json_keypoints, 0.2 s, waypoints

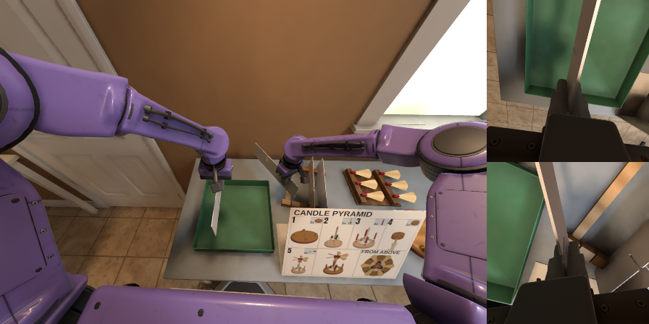R 526 -159 143, 0 -1 -100, 57 -82 0, 6. L 423 102 251, 0 0 -100, 3 -100 0, 6. Base. Camera 127 4 744, 64 3 -77, 5 -100 0
{"right": {"points": [526.2, -158.0, 263.0, 518.7, -148.2, 142.9, 533.3, -169.2, 143.0]}, "left": {"points": [423.3, 102.2, 371.1, 423.2, 89.3, 251.2, 422.4, 114.8, 251.1]}, "base": [0.0, 0.0, 0.000]}

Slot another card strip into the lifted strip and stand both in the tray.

{"right": {"points": [510.4, -111.8, 262.2, 502.1, -106.3, 142.2, 518.4, -118.0, 142.2]}, "left": {"points": [423.1, 103.8, 371.4, 422.8, 91.5, 251.6, 422.2, 112.1, 251.3]}, "base": [0.0, 0.0, -0.001]}
